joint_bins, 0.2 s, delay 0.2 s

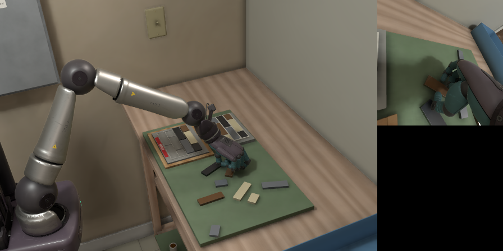R joints -36 38 -36 87 -5 31 46, 651 57 20, 0 0 -100, 87 -50 0, 16, tips 17 25 107, 17 68 108, 7 44 74, -10 40 66, -21 39 60. Torso joints 560. Base. Camera 344 -1052 969, 13 82 -56, 98 -20 -7

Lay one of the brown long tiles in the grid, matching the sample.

128 128 128 128 128 128 128 23 128 128 128 128 127 128 128 128 128 128 128 128 128 128 128 128 128 128 128
